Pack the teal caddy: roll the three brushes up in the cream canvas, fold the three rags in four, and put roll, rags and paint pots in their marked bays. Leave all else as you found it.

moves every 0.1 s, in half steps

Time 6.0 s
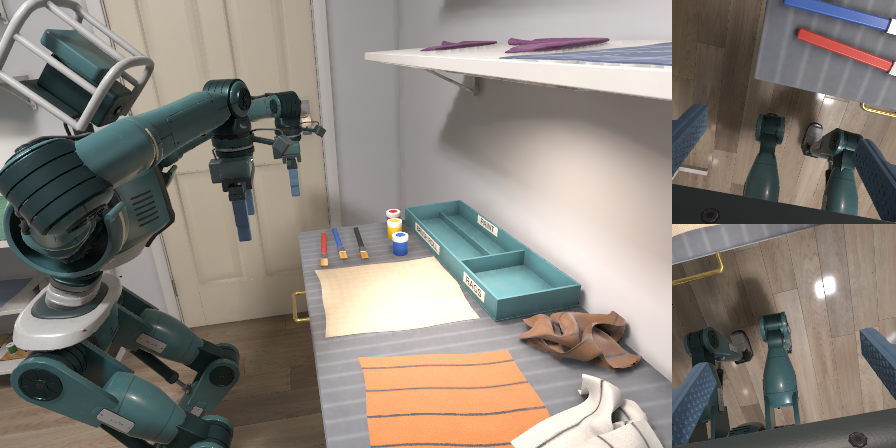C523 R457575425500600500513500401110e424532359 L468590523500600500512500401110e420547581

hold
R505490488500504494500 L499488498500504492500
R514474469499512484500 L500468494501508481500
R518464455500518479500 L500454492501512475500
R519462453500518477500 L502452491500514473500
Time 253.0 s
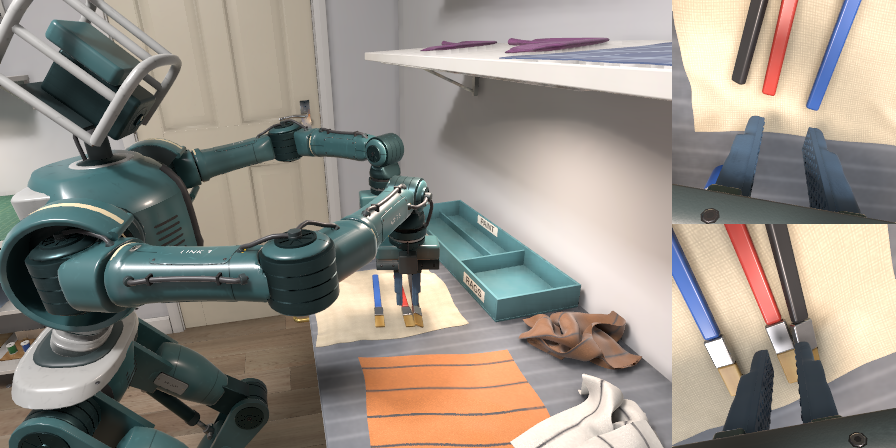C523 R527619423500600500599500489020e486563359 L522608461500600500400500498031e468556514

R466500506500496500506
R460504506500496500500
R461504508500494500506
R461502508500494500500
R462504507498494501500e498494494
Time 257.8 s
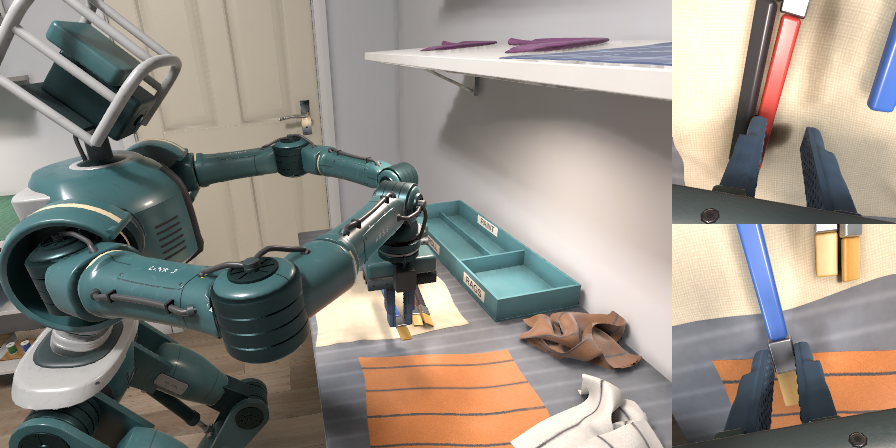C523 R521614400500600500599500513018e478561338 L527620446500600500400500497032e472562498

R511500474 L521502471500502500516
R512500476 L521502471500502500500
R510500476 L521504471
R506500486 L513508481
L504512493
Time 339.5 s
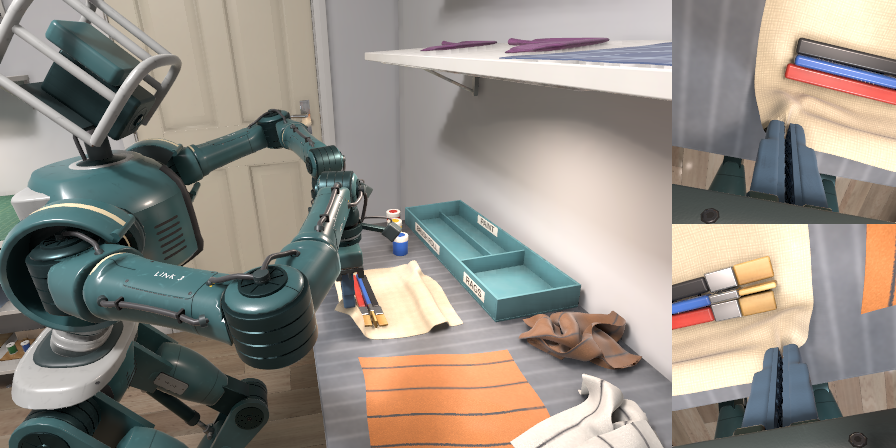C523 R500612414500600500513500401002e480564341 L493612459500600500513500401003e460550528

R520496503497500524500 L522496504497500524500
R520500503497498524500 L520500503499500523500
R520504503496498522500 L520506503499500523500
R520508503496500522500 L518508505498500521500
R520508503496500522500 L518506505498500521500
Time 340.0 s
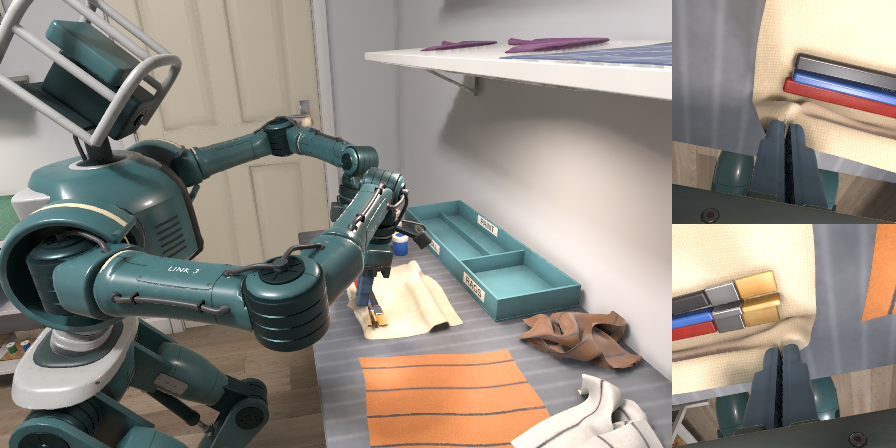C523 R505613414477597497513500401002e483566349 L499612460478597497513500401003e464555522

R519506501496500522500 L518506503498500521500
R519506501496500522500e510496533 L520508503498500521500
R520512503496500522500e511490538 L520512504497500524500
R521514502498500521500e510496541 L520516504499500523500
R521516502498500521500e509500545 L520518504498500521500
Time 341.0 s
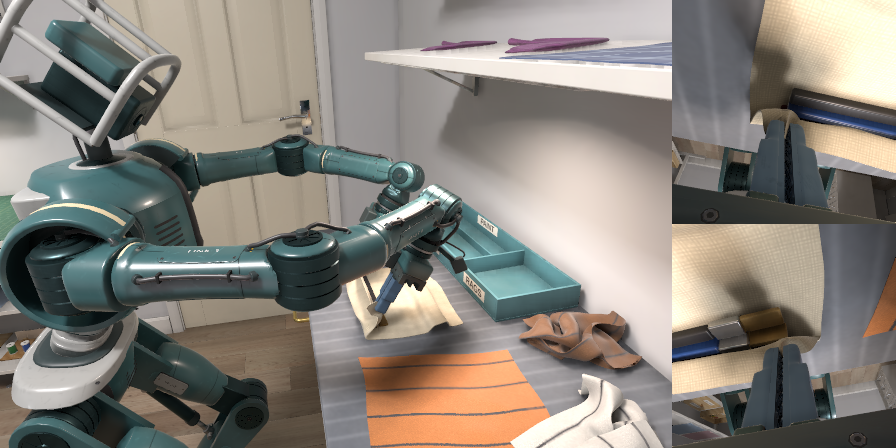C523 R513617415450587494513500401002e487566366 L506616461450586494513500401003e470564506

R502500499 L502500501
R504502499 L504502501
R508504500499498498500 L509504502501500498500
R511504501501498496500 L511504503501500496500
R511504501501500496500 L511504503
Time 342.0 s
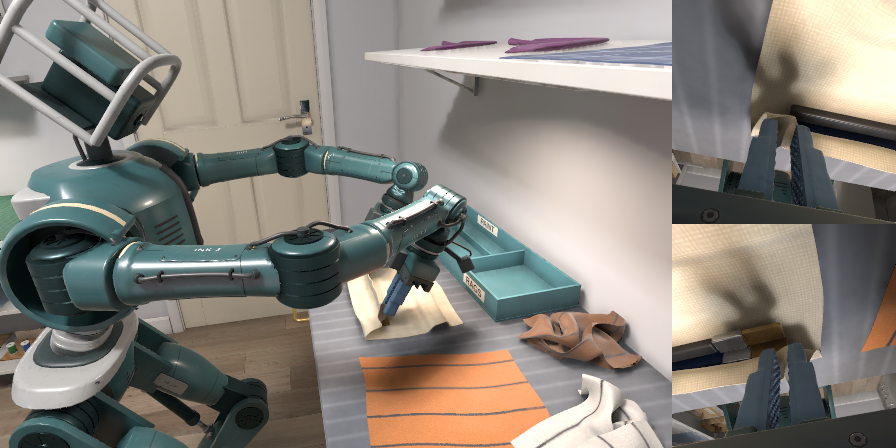C523 R516618415454588494513500401009e487566367 L510617462453588494513500401012e471564505

R503502495499500498509 L501502504499500498506
R503500495 L502502506
R503500497499500498506 L502500506501500498506
R505500496501500498500 L502500506
R505500494501500498506 L504500505499500498506
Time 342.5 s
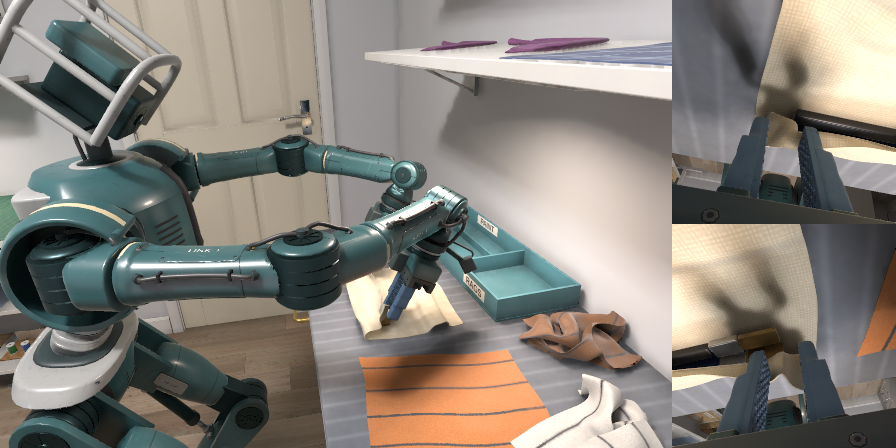C523 R517618414455589494513500401028e487566366 L511618464455589494513500401029e471563506

R505500494 L504500507499500498500
R507500496501500496500 L506500507501500496500
R514498498501500489500 L514498506501500489500
R523494500501500483503 L521494506503500482500
R528494502503500480500 L525492507503500480500
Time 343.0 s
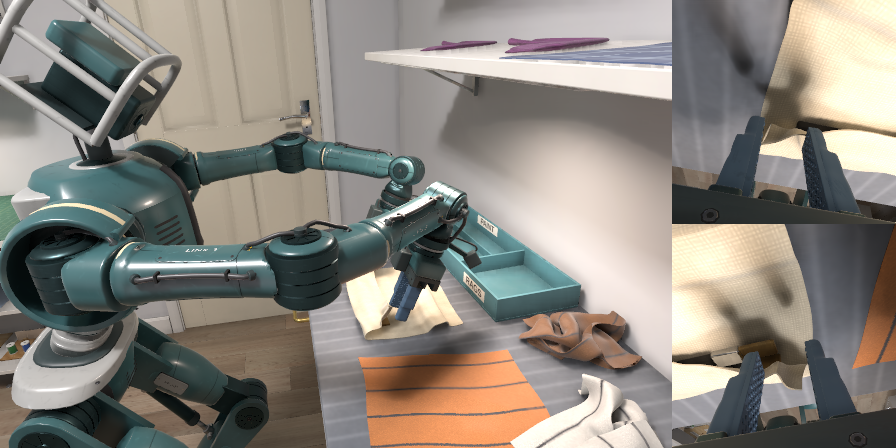C523 R521617413464593495513500401033e487564364 L514617466464593496513500401030e470562508

R528494502504500478500 L527494507502500479504
R530494502504500478500e498482486 L527494507502500479500e494480514
R527494500503500480500 L525494505503500480500
R515496502500500487500 L516496504502500487500
hold
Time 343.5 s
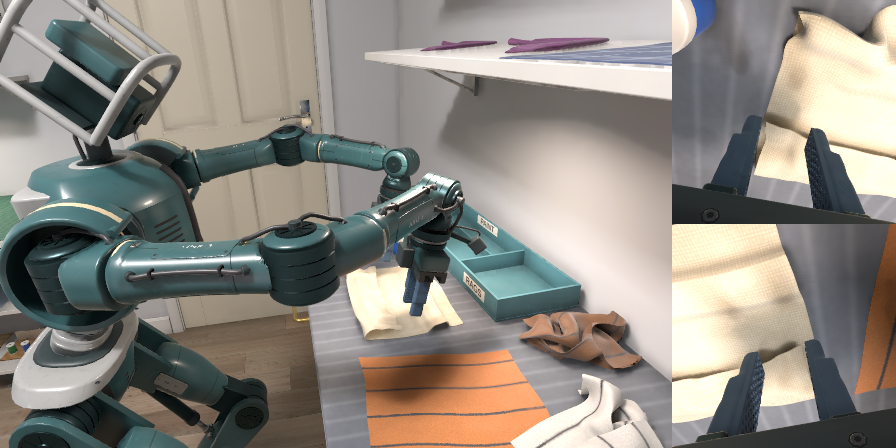C523 R527616413479598497513500401033e486561362 L520616467479598498512500401034e469558511

hold
hold
R520502503503500489503 L518502499501500489500
R540504507504500478505 L537502499503500476504
R548504509503500474500 L544502500504500472500
R547504511502500472500 L542502502503500474506
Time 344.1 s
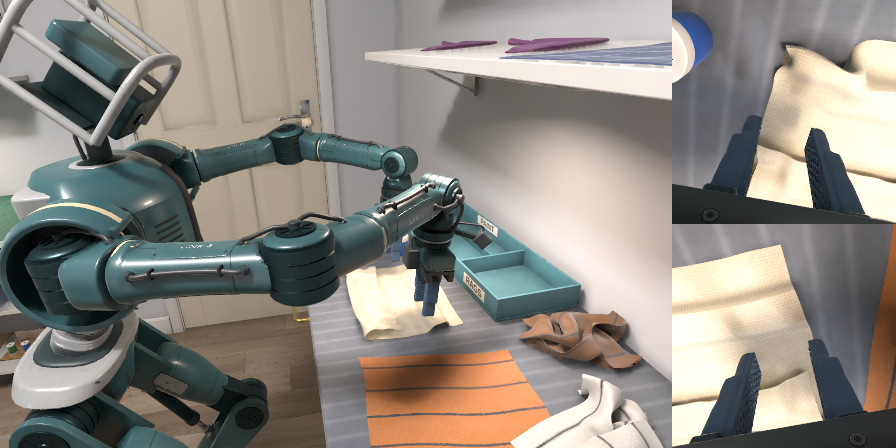C523 R534617415492600499513500401038e486561362 L526616467493600499513500401034e469557511

R547504511504500472500 L544502502503500474500
R547504509504500472504 L544502500504500472508
R547504509505500474500 L542502500504500472500
R545502510503500476500e500496500 L540502501503500474500e498490501
R527502507501500483500 L525500501502500485500e498492501
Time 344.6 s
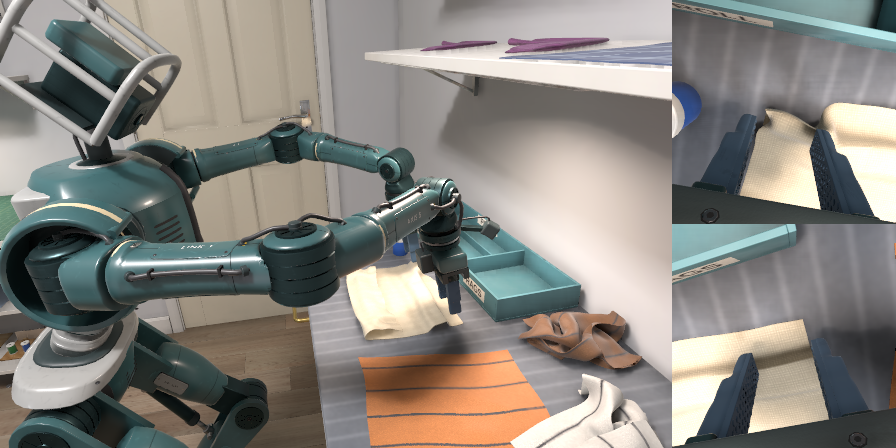C523 R547618417517598502513500401042e486561362 L538617467518598503513500401042e468556512

R509500502
L500500500499500498500
hold
hold
R501512504 L501512496
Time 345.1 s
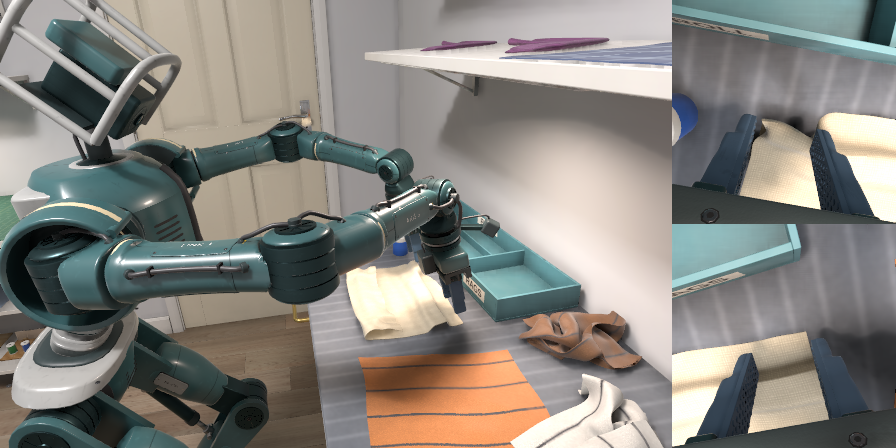C523 R548618418521598502513499401042e486560361 L539617467521598503513500401042e468556512

R504524505 L500526494
R504528507 L500532492
R504526507 L502528493
R502520506 L501520496
R501516502 L500516500
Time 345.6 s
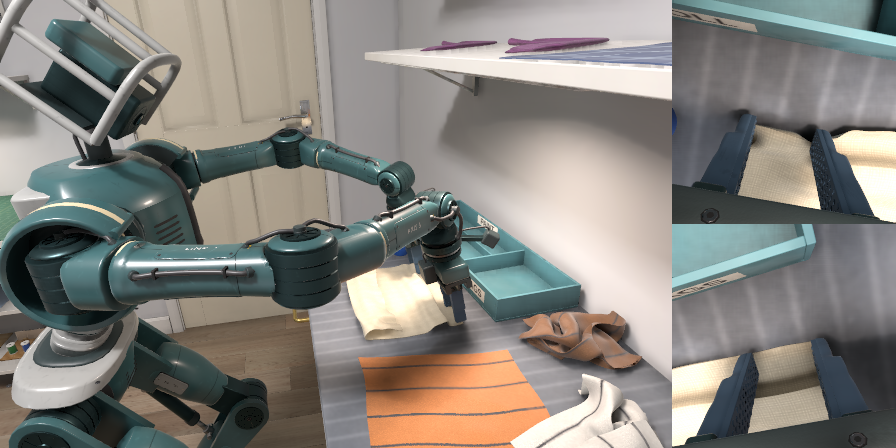C523 R549625419521598502513499401042e487564364 L539624465521598503513500401042e469560511

R500512500 L500512500
R500510500 L501512502501500502497
R504506499 L502510499
R508506500
R511506501 L503508503
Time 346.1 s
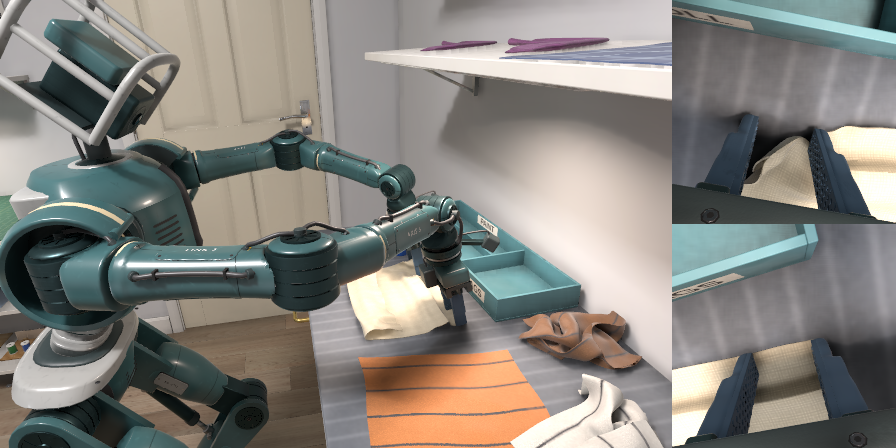C523 R550626419521598502513499401042e487565364 L540625465520598502512500401040e469561510

R511506501
R511506501 L505508503
R511506501 L505508503502500499503
hold
R504506501
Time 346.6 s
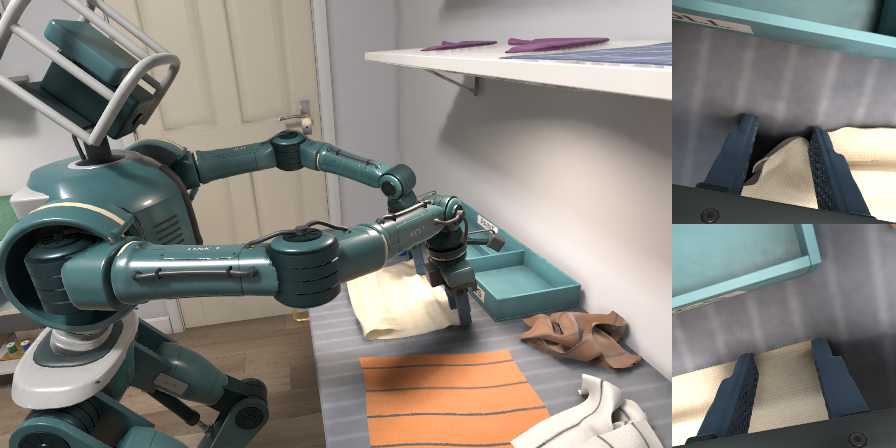C523 R552626419521598502513499401042e487565366 L540625465521598502512499401040e469561510

hold
hold
hold
hold
hold
R502506501502500499494 L502508501500498500494
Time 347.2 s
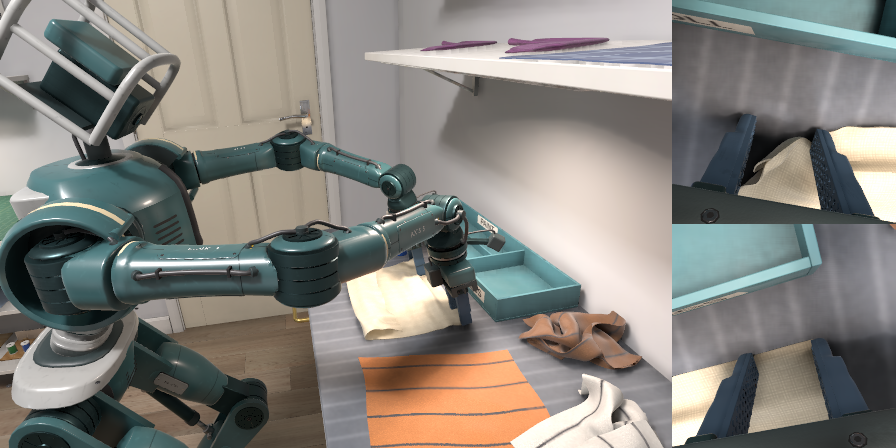C523 R552626419521598502513499401042e487565367 L540625466521598502512500401042e469561510

hold
hold
R501506502501500502500
R501506502501500502495 L501508502502500501495
hold
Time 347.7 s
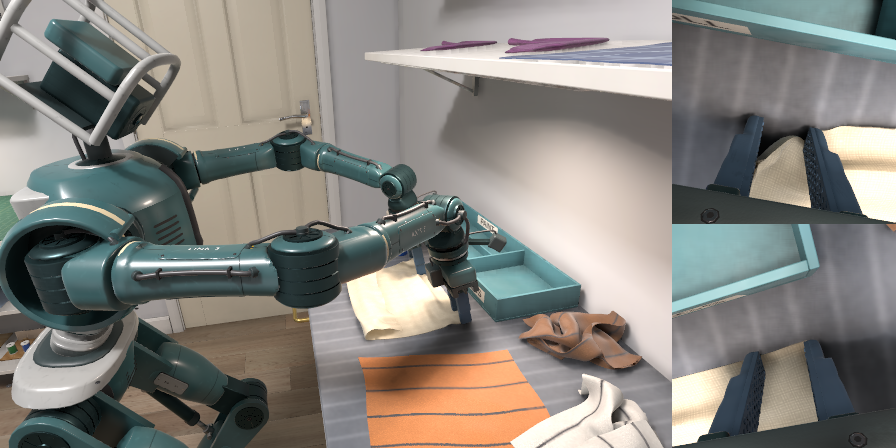C523 R552626419521598502513499401031e487565367 L540625465521598502512499401032e469561510

R499506504
hold
R499506502500500500495 L501508502502500499493
R499506504
R499506504501500502494 L501510502502500501496
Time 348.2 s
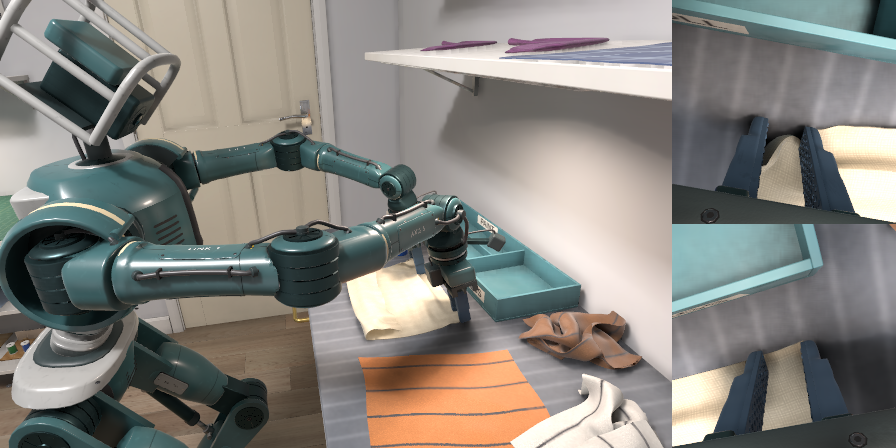C523 R552626420521598502513499401022e487565367 L540625465521598502512499401022e469561510

R499506504
R499506502500500500495 L501510502502498501494
R499506504 L500510500
R501506502500500500494 L501510502502500501494
R499506504
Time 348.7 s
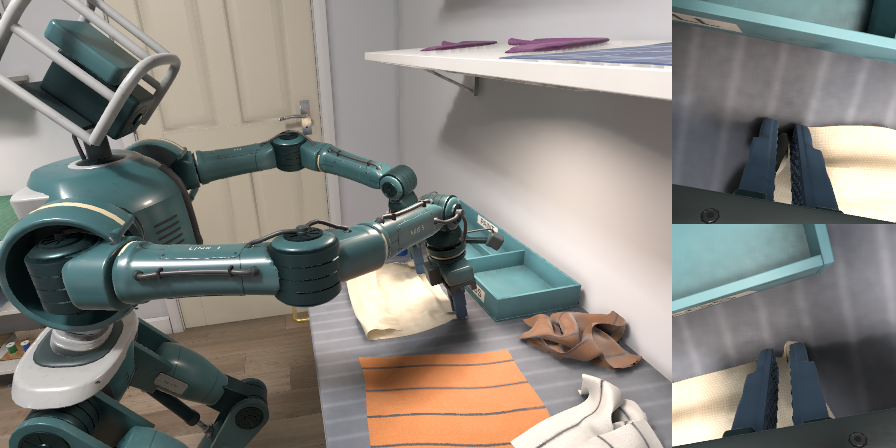C523 R552626421521598502513500401011e487566367 L541625464521598502512500401012e470561509

R501506502501500502495 L501510504501500502494
R501506502501500502495 L501510502501498502494
R502506499
R500506500 L500510500502500501500
L499510498
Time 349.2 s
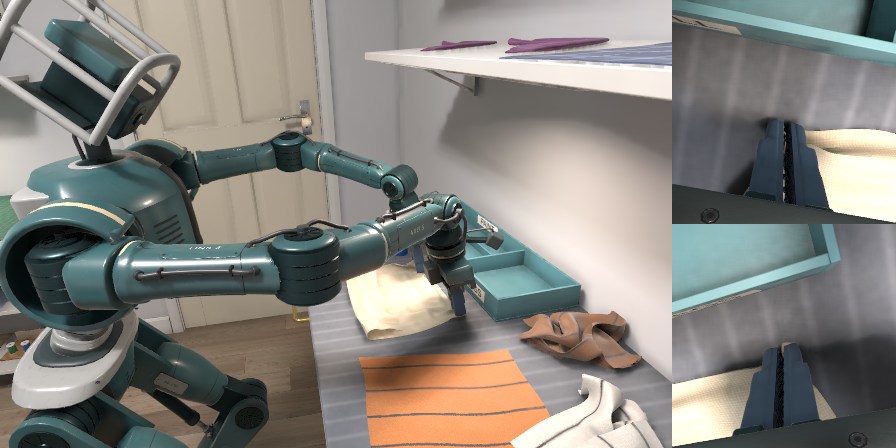C523 R552626422521598503513500401003e487566368 L541624463521598503513500401003e470561508

hold
hold
R495490497 L494498500
R491474497499500498500 L488486501500500500500
R488462495 L488476501e492476515
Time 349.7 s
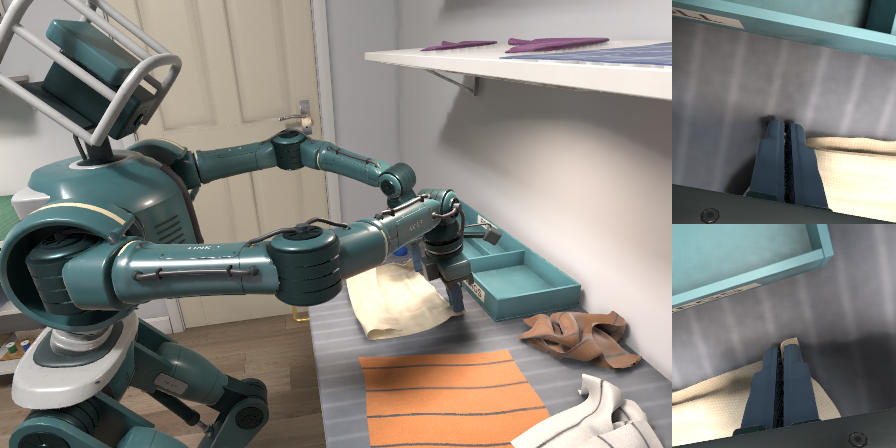C523 R550622421521598503513500401003e487564366 L539623464521598503513500401003e469560509

R488460495 L490470501499500498500
R488464495 L490470501
R487464498499500498500e495474485 L490470501501500498500
R480464496501500496500e496472478 L485470498
R472468496501500496500 L478472496501500496500
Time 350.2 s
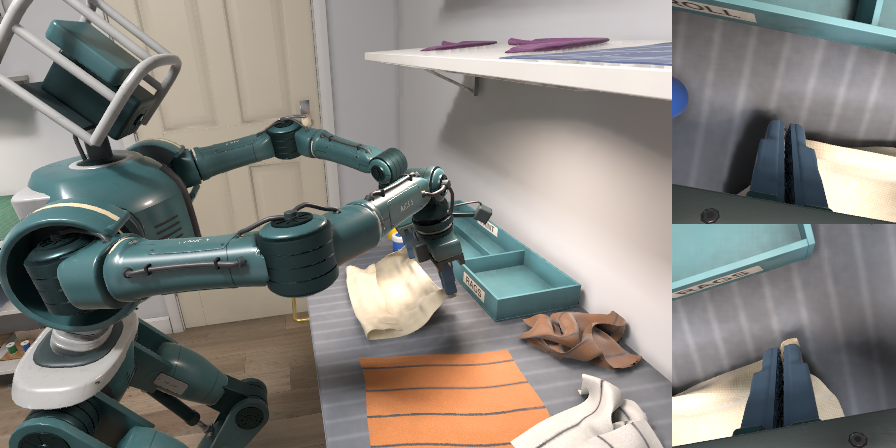C523 R546612420524597503513500401003e486558361 L536614463523597503513500401003e468554513

R469470495501500496500 L474474497500500494500
R470468496500500494500 L476472497500500494500
R469470495500500494500 L475472495501502496500
R467472495501500496500 L476474497501502496500
R467480495501500496500 L474482497500500494500
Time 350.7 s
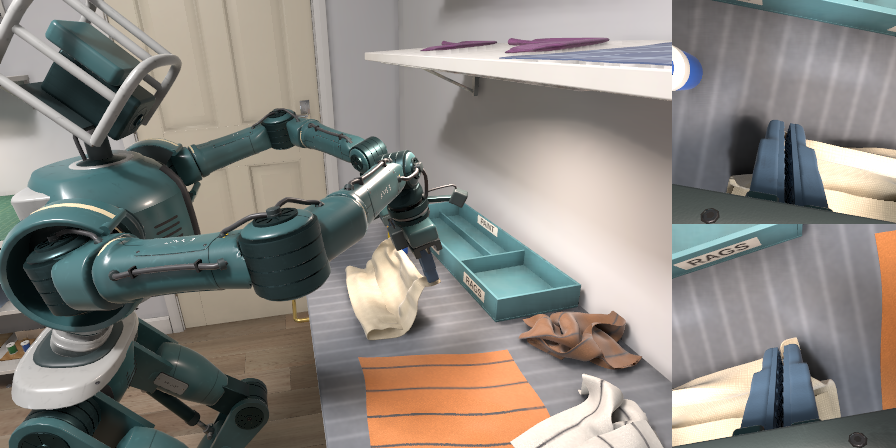C523 R537604419529596504513500401003e483553353 L529607463529596504512500401003e464549518

R467488495500500494500 L472490498500500494500
R465492496500500494500 L472494496502500493500
R466492498500500494500 L474494495502500493500e491486511
R467492495500500494500 L474492495500500494500e489482512
R465494496501500496500 L472492496500500494500
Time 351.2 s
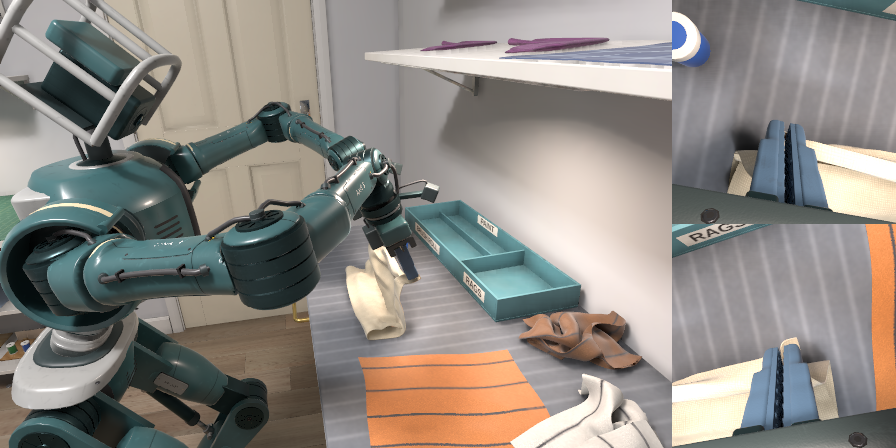C523 R528602418535593504513499401003e481551346 L521605462536593504513500401003e461545523

R465494496503500495500e490490482 L472494496501500496500
R465494496502500493500e488486481 L472494496501500496500
R465500494500500492500e490494480 L470498496502500491500
R461508495500500492500e492502481 L467506495501500489500
R461510495502500491500e492504481 L467508495502500491500
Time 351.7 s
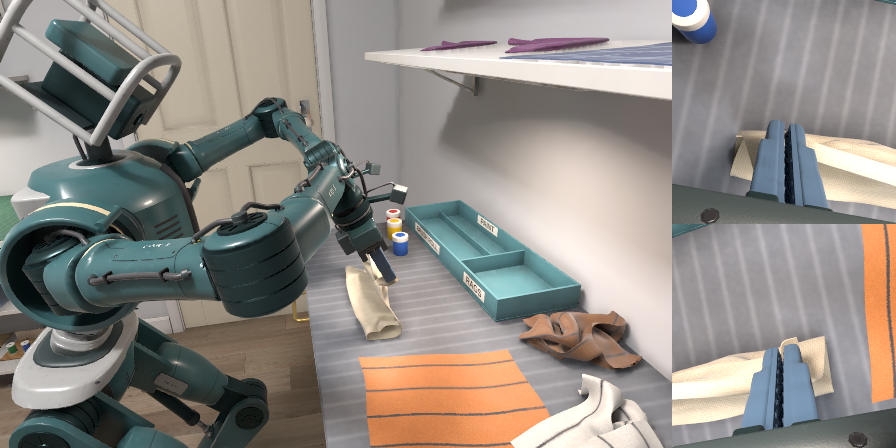C523 R518602417543590505513500401003e478550341 L513605461543590505512500401003e459543526

R461512495501500489500e492504481 L467508495502500491500
R461512495501500489500e494504485 L467508495501500489500
R461512495502500491500e494504487 L467508495501500489500
R467516495502500491500e495502491 L472512496502500491500
R472520496500500492500 L476516497502500491500
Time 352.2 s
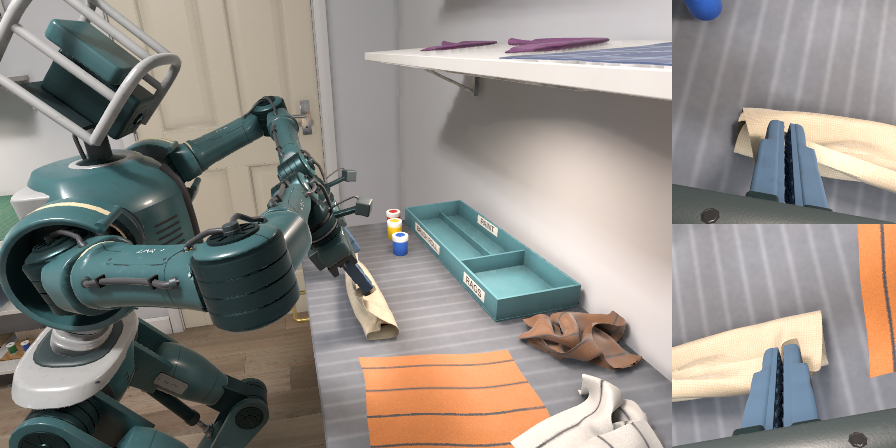C523 R508605415551586506513500401003e476551337 L505608460551586507513500401003e458542527

R472520498500500492500 L478518496502500491500
R472522496502500491500 L478516496502500491500
R474522495502500491500 L476516497502500491500
R474522495502500491500 L478516496500500492500
R476524497502500491500 L480516497500500492500
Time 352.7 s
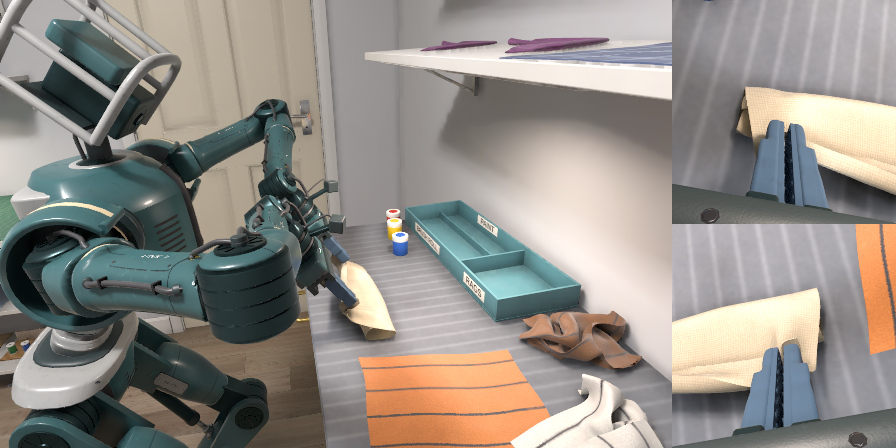C523 R500611414559581507513500401003e476554336 L499612459559581507513500401003e459544527

R480524497502500491500 L482518497502500491500
R483526499500500492500 L485520498502500493500
R485524498500500492500 L487518498502500493500e509504487
R489514499 L491510498
hold
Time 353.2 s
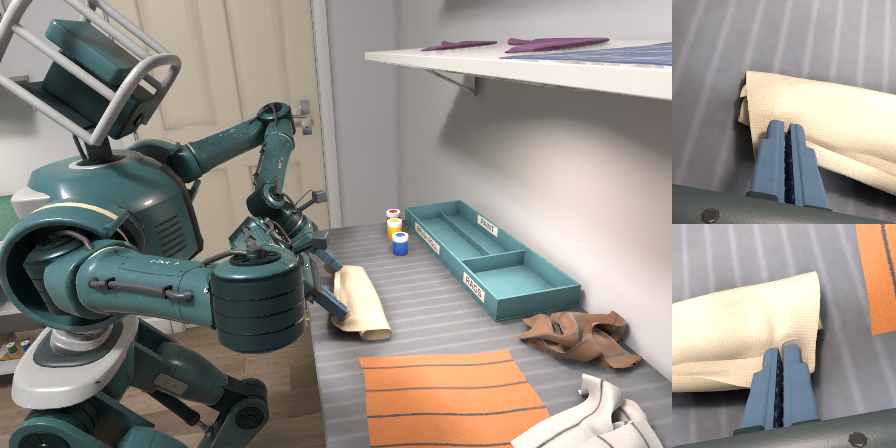C523 R497616414564577508513500401003e478558338 L495616458563577508512500401003e461546524

hold
L500500500499500498500
hold
hold
R499502498 L496502501
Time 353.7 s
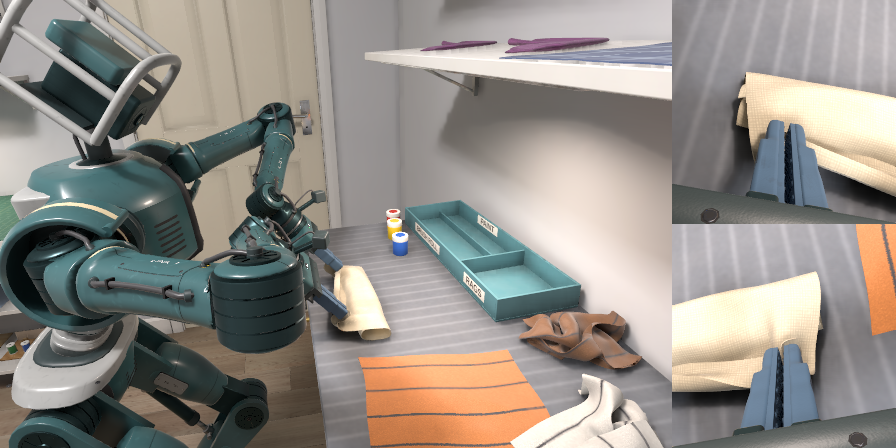C523 R496616414563577508513500401003e478558338 L495616458564576508512500401003e461546524

R499504496 L492504502
R499506496 L493504504
R499506496500500500506 L493504504500498500506
R498504494 L495504506
R498502492500500500510 L496502507501500502510
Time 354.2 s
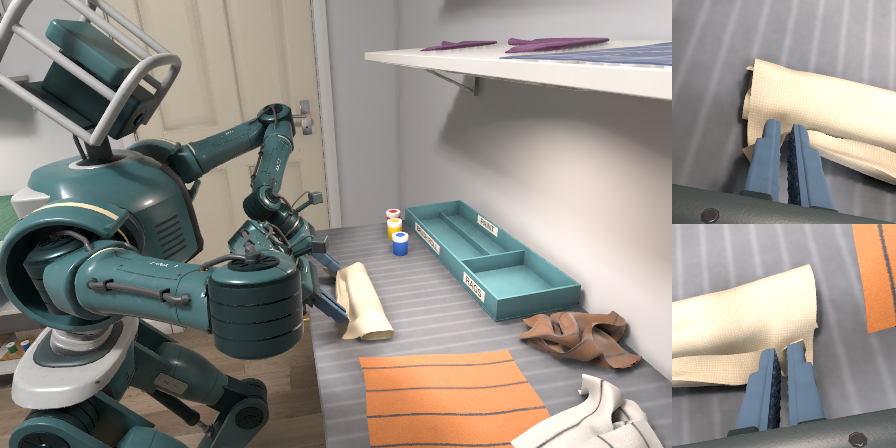C523 R496618412563577508513500401012e477559337 L493617459564577509513500401012e461547525

R500500492501500502500 L498500507
R499500490501500502506 L498500507499500502506
R501500489 L498500507
R500500492499500502506 L497500509501500502506
R500500492 L497500509
